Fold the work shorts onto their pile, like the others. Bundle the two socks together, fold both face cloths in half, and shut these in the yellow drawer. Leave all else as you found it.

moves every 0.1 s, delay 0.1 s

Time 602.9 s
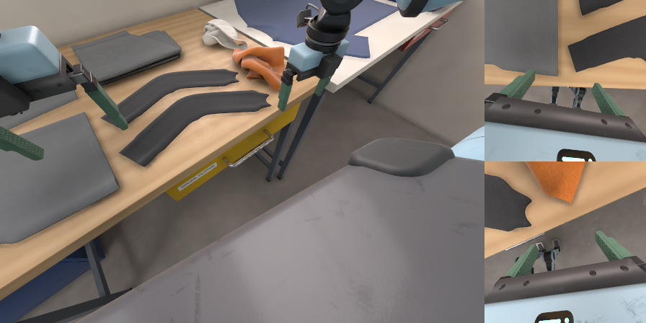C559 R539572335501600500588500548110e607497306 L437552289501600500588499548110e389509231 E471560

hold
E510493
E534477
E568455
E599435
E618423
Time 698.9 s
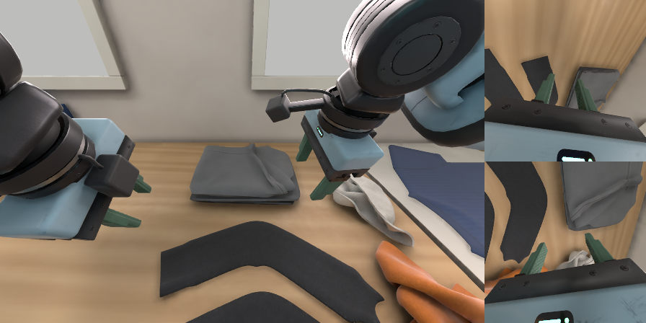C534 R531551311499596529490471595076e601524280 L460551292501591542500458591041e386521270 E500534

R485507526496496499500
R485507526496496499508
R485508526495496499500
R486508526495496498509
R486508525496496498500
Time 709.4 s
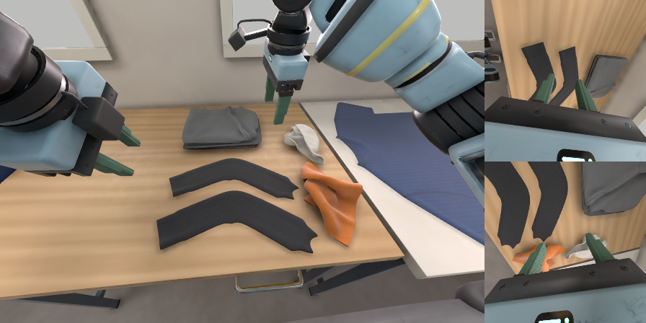C545 R520549338500599516492484598077e582528299 L454548298499592539501461592041e385529269 E494546

R503503495499517502500e508489496 L500502509497508502500e498497498
R504503495499517501500e507488496 L501503509497508502500e498498498
R503504495499517501500e507489496 L500504509498508502500e498498497
R503504495499517502496e507489495 L500504509498509501500e498497498
R503504495499517502500e507489495 L501505508497509501500e499496498
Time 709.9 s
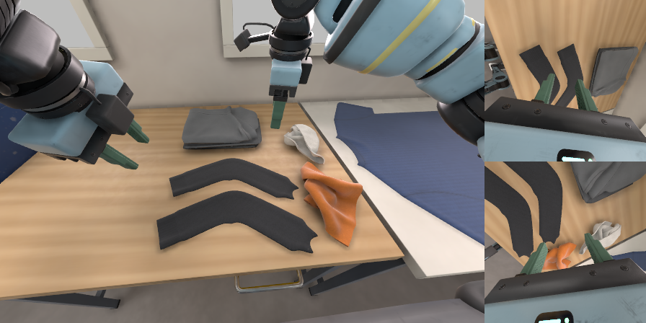C545 R522551336502599514525486596069e586522297 L454550303501594534517466593041e385528268 E494546

R503505495499517501500e506490495 L500506508497508502500e500498500
R503506495499517501500e505494497 L500506508497508502500e500498499
R503507495499517501495e505500498 L500507508497508502500e500498500
R503507495499516502500e503502500 L500507508498508502500
R502508496499516502500e503503500 L500508508498508502500
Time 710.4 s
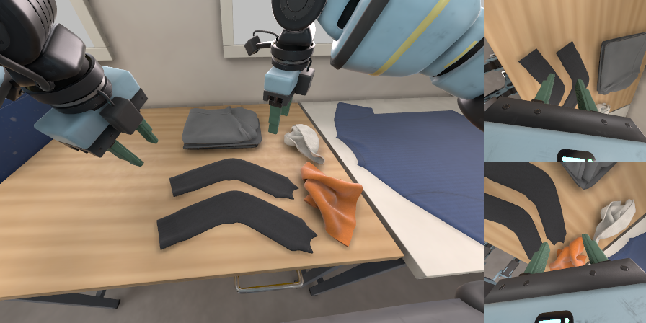C545 R524555333504599511554489583064e589520296 L454554308502596529532472590041e385527268 E494546

R502508496499517502500 L501509508497508501500
R503509495499517501496 L501509508497508501500
R503510495499517501500 L500510508497508502500
R503511496499517501500 L500511507497508502500
R502511496499517502500 L500511507498508502500
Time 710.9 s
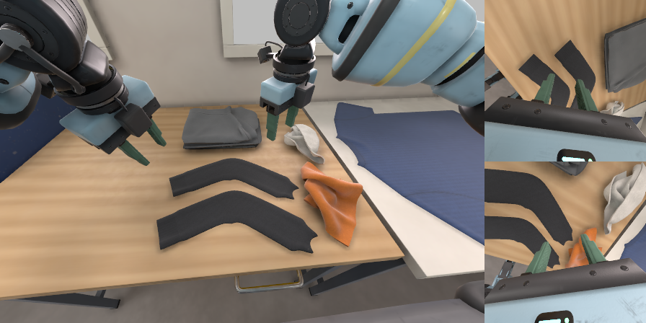C545 R525560330505600508578491562060e591522295 L454559312503597523547479586041e386530270 E494546

R502511496499517502495 L500511508498508502500
R502512495499516501500 L500512508497508502500
R502513495499516501500e505503499 L500513507497508502500
R502513496499517502500e505503499 L500513507497508502500
R503513496499517502496e505503499 L500513507497508502500
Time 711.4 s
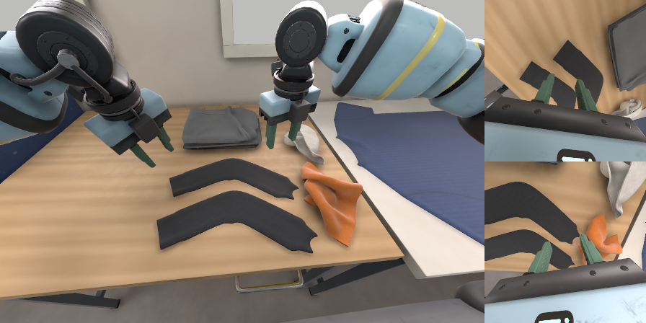C545 R526567328504600505594494534055e594525295 L454566316503599517560485578041e388534272 E494546

R503515496499517501500e506506499 L500515507498508502500
R502514496499517501500 L500515507498508501500
R502515496499517501500 L500516507497509501500
R502516496499516502495 L500515507497509502500
R502517496499516502500 L500517507497508502500
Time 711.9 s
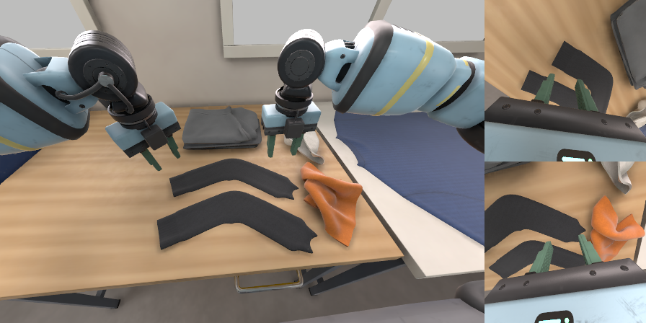C545 R527575326503600503600497503046e596529295 L454575320502599511572491568041e390538274 E494546

R502517496499517501500 L500518507498508502500
R501518497499517501500 L499518507498508502500
R502518497499517502496 L500518507497508502500
R502520496500517502500e507508498 L500519507497508502500
R502523496500516501500e504507499 L500522507497509501500
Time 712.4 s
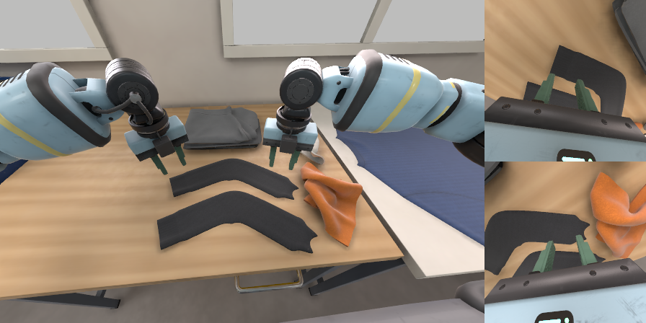C545 R528584324501600501596499474042e598533295 L454584323500600506581496558041e392541276 E494546

R502529497500515500500e502510500 L500530506497509500500
R501535498500514500500 L500536505497508500500
R501532498500511501500 L500532504497507500500
R501523499500508501500 L500522503498505500500
R501512499500504500500 L500512501
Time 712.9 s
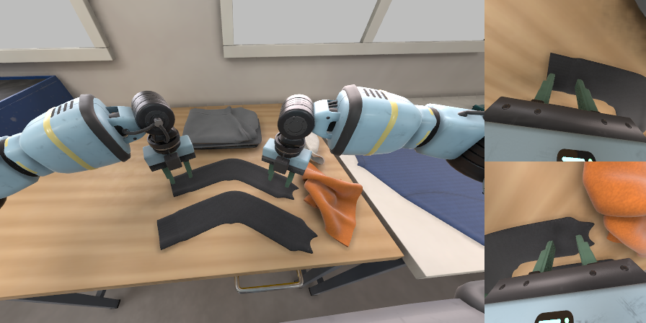C545 R529600323500600500586500449042e600541294 L454600326500600500589500545041e395550277 E494546

hold
hold
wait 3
L500499501
hold
hold
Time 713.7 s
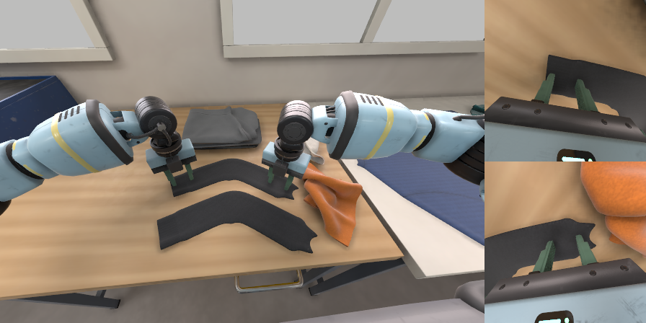C545 R529602323500600500586500449042e600542294 L454601326500600500590500544041e395550277 E494546

hold
R500501500 L500501500
R500502500 L500502500
R500503500 L500503500
R500504500 L500504500
R500504500 L500504500
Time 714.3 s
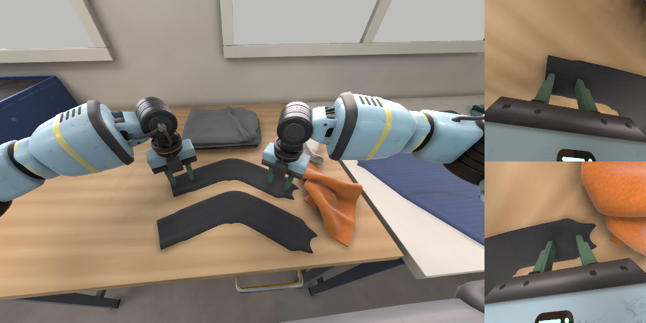C545 R529603323500600500586500449042e600542295 L454603326500600500590500544041e395551277 E494546

R500504500 L500503500
R500504500 L500503500
L500504500
L500504501
L500504501
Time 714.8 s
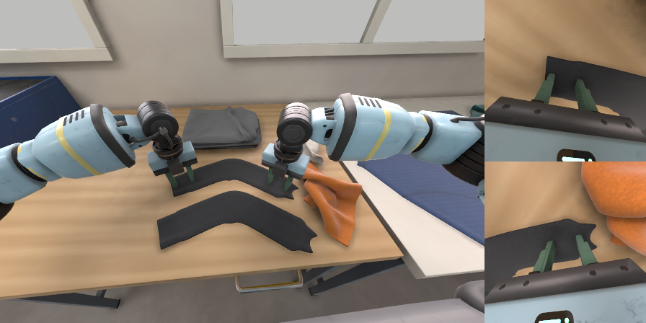C545 R529603323500600501586500449042e600542295 L454604326500600500590500544041e395552278 E494546

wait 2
R500503500500500500490 L500504500500500500490
hold
R500504500
L499503500
R500503500499500500490 L499503500499500500490
